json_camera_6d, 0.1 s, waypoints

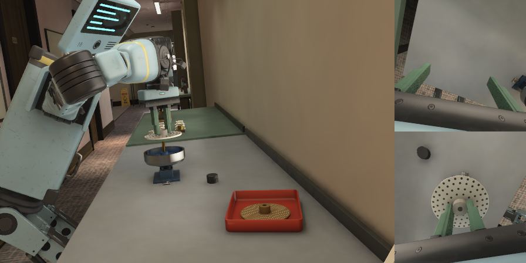R -102 -6 1112, 9 98 16, -84 16 -51, 25. L -119 -119 1471, 9 98 17, 27 14 -95, 110. Base. Camera 333, -9 -98 -17
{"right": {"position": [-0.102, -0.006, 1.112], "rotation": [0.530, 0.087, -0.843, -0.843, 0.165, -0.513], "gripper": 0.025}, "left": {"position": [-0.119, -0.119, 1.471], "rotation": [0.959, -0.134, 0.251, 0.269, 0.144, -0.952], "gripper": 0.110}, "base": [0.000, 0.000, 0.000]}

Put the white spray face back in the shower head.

{"right": {"position": [-0.105, 0.002, 1.132], "rotation": [0.532, 0.100, -0.841, -0.843, 0.162, -0.513], "gripper": 0.000}, "left": {"position": [-0.119, -0.119, 1.470], "rotation": [0.959, -0.134, 0.250, 0.269, 0.144, -0.952], "gripper": 0.110}, "base": [0.000, 0.000, 0.000]}
